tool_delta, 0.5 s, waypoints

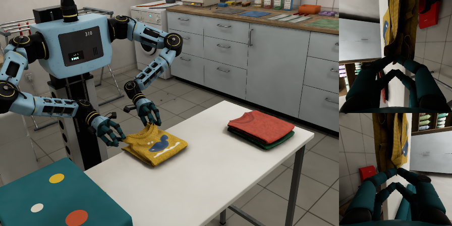R -238 651 1027, 73 36 -58, 24 -93 -28, 0, tips 19 -5 130, 19 10 131, -19 5 131, -19 -4 132. L -103 650 1143, 46 36 -81, -24 93 28, 0, tips 19 5 130, 19 -10 132, -19 -4 131, -19 4 131. Base. Camera 688, -3 47 88, 100 6 0

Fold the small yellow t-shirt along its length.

R499494497497500500500t500529479i500455461m500458459r500543458 L501506498503500501500t499469478i500546459m500542460r500458460 B500500500
